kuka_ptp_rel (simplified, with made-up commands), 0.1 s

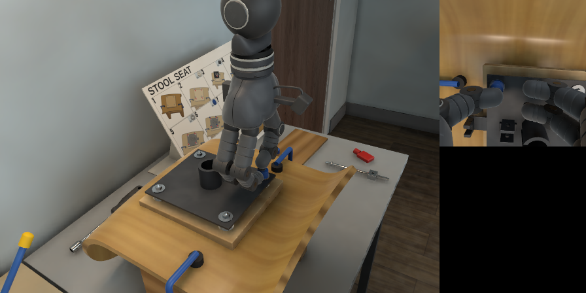R joints 13 127 -16 133 -65 25 90, 422 -577 249, -1 -1 -100, 78 63 -1, 22, tips 0 -23 163, 15 21 160, -15 22 160. Torso joints 599. Base. Camera 601 -107 625, -21 -81 -54, -95 29 -7

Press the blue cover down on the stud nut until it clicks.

PTP_REL {A1 0.43, A2 0.59, A3 0.40, A4 -0.19, A5 -0.30, A6 1.02, A7 -0.21}
GRIP(24.5)
